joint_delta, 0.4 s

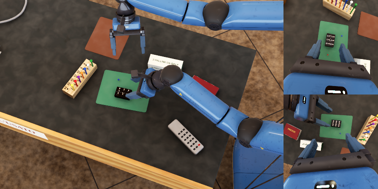R joints 11 64 38 30 -109 81, 718 -238 171, -4 49 -87, 100 10 0, 94. L joints -33 39 67 -14 -68 -158, 702 -128 84, 64 -14 -76, -21 -98 1, 60. Torso joints 645. Base. Camera 564 597 1631, 6 -41 -91, -100 -5 -4

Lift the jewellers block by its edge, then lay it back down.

R500501499500501500500 L493486598502415484534 B500500500
